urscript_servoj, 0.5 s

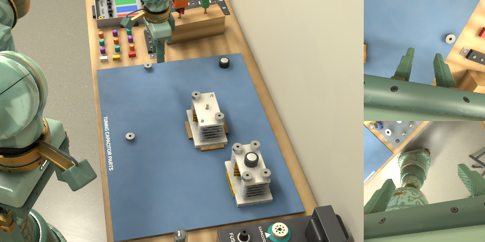R joints 137 47 -102 106 -101 127 -165, 385 -221 1308, -1 0 -100, 0 -100 0, 110. L joints 78 101 -98 116 104 -79 -107, 275 507 969, 0 0 -100, -57 82 0, 35. Torso joints 409. Base. Camera 663 -512 1864, -20 65 -73, 95 30 0
servoj([2.3871, 0.8135, -1.7754, 1.8437, -1.7668, 2.2097, -2.8882]) # right
rq_move(0) # right
servoj([1.3591, 1.7644, -1.7146, 2.0234, 1.8230, -1.3822, -1.8609]) # left
rq_move(175) # left
set_torso([0.409])
set_base([0.000, 0.000, 0.0000])

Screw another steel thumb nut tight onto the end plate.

servoj([2.3875, 0.8134, -1.7753, 1.8450, -1.7672, 2.2097, -2.8873]) # right
servoj([1.3059, 1.8211, -1.8852, 1.9242, 1.7136, -1.1101, -1.8311]) # left
set_base([0.000, 0.000, 0.0003])
